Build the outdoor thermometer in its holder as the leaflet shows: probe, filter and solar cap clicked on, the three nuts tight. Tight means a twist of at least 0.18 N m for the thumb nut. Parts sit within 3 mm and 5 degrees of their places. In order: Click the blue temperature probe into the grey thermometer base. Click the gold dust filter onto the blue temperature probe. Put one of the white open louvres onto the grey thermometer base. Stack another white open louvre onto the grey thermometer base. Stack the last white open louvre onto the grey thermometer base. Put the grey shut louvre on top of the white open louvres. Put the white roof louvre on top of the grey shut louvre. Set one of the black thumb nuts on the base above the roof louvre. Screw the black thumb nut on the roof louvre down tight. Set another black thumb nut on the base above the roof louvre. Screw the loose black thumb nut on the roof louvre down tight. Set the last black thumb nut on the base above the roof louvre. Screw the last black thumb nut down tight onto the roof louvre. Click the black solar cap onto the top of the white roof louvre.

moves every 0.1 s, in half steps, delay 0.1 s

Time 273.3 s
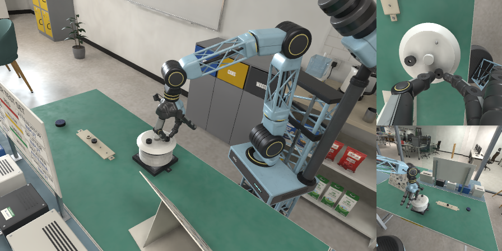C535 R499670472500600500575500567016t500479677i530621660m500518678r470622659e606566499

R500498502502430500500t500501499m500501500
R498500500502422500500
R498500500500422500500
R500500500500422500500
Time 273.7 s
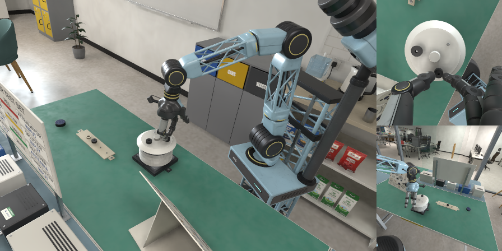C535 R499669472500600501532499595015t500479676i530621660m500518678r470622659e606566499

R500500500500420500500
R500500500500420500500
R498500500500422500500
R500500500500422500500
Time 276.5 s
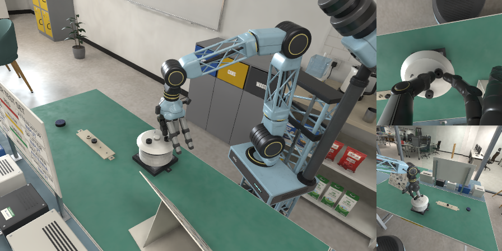C535 R499669472500600500570500429015t500480676i530621660m500518678r470622659e606566500

R500500500502420500500
R500500500500420500500
R500500502500428500500
R500508500500456500500
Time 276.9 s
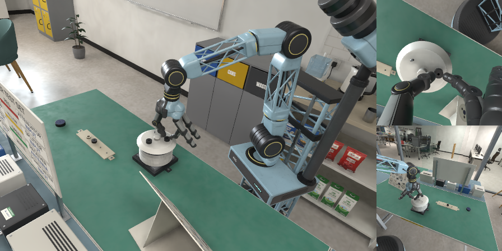C535 R499669472500600500598500481015t500480676i530621660m500518678r470622659e606565500

R500514500500490500500
R500510500500532500500
R502506500500564500500
R500506500500580500500t500499500
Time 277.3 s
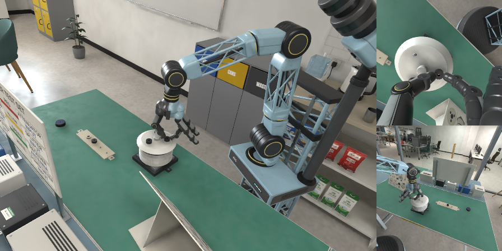C535 R499670472500600500597500478015t500480675i530621660m500519678r470622659e606565500

R500506500500582500500
R500506500500582500500t500499501m500500501
R500506500498582498500t500498501
R500506500498580498500t500500501i500503497m500498499r500502498
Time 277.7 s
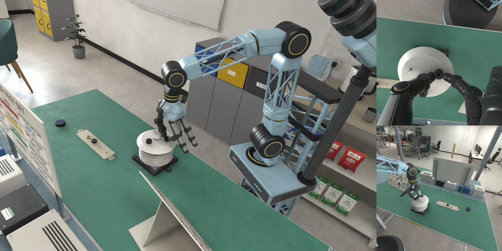C535 R499670472499600501567501426016t500480675i530621660m500519678r470622659e606566500

R500506500500580500500t500504499i500501499m500493497r500499500
R500506500500582500500i500498502r500497503
R500506500500582500500t500503499i500496503r500496504
R500506500498582498500i500495504r500496503
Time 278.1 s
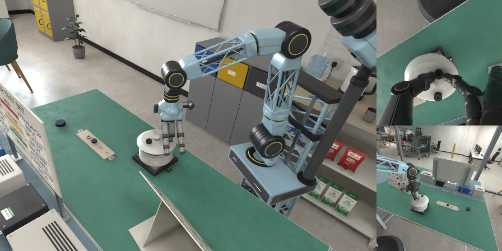C535 R498671472499600501513501401014t500481675i530619662m500518677r470618663e605566499

R502506500498580498500
R500506500500580500500
R500506500500582500500
R500506500498582500500
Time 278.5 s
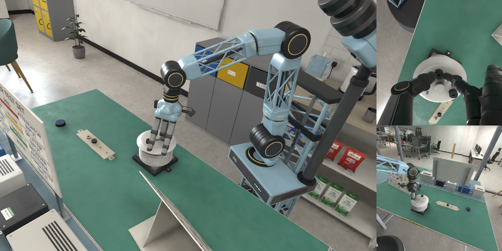C535 R498671472500600501455501411013t500481675i530613667m500518677r470611668e605566499

R500506500498580500500r500504497
R502506500498580500500i500502498
R500506500500582500500
R500506500500582500500
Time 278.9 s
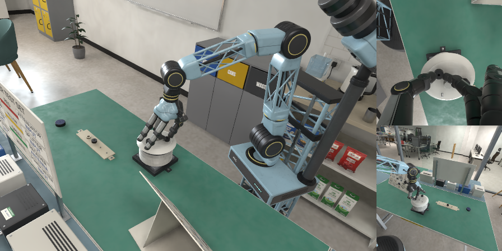C535 R498671472500600501412500453013t500481675i530612667m500518677r470612667e605566499

R500506500498582500500
R502506500498582500500i500505496
R500506500500580500500r500503497
R500506500500580500500
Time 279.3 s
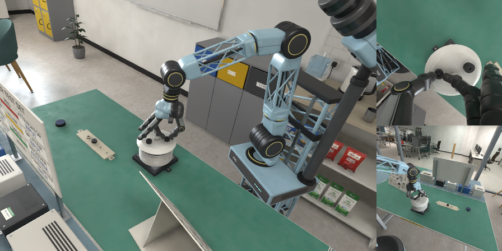C535 R498671472500600500401500512013t500481675i530610669m500518677r470613667e605566499

R500506500500582500500
R500506500500582500500
R500506500500580502500
R500506500500580502500
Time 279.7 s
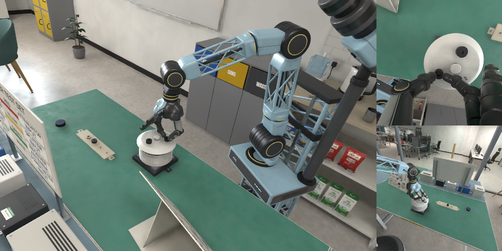C535 R498671472500600501425500566013t500481675i530610669m500517677r470610669e605566499

R500506500498582500500
R500506500498582500500
R500506500500582500500
R500506500500582500500
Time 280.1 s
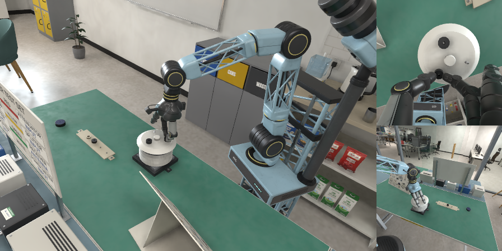C535 R499671472500600500476500597013t500481675i530610669m500517677r470610669e605566499

R500506500500580500500
R502506500500580500500i500506495r500506495
R500506500500582500500
R500506500500582500500
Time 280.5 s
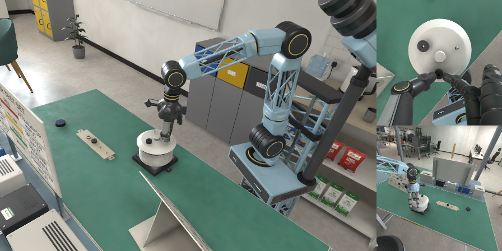C535 R499671472500600500535500594013t500481675i530610669m500517677r470610669e606566499

R500506500500580500500
R500506500500560500500
R500506502502528500500
hold
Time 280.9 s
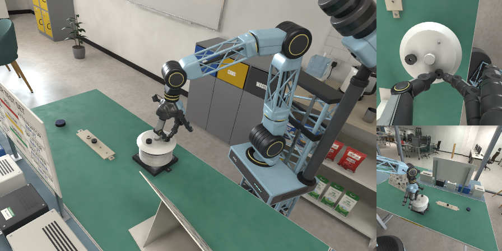C535 R499671472499600500575500566013t500481675i530610669m500517677r470610669e606566499

R500506500500502498500
hold
hold
R500502502
